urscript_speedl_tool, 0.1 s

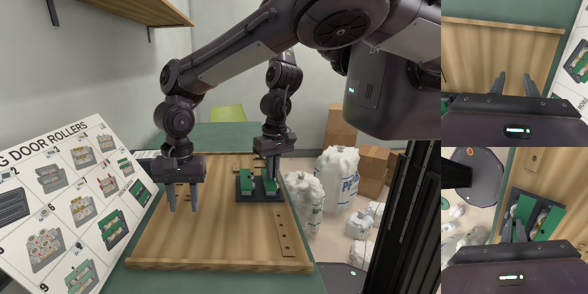R 145 333 615, 0 100 0, -94 0 -33, 7. L -98 318 446, 0 100 0, -100 0 6, 40. Base. Camera 1221, -1 36 93, 100 4 0

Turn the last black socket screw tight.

speedl(in_tool([0.000, 0.000, 0.000, 0.03, -0.01, 2.24]), a=5) # right
rq_move(254) # right
speedl(in_tool([0.000, 0.000, 0.000, 0.00, 0.00, 0.00]), a=5) # left
rq_move(163) # left
set_base([0.000, 0.000, 0.00])
